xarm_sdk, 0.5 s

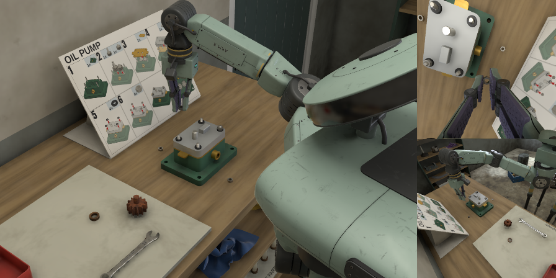R 777 -143 135, 1 0 -100, 85 53 0, 11. Base. Camera -154 598 848, 61 -55 -57, -67 -75 1
arm.set_servo_cartesian([777.3, -142.7, 134.7, 179.8, 0.4, 122.2])
arm.set_gripper_position(76)
base.move(0.0, 0.0, 0.0)

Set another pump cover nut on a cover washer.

arm.set_servo_cartesian([730.7, -169.0, 130.8, 179.9, 0.2, 174.5])
arm.set_gripper_position(1)
base.move(-0.1, 0.0, 0.0)
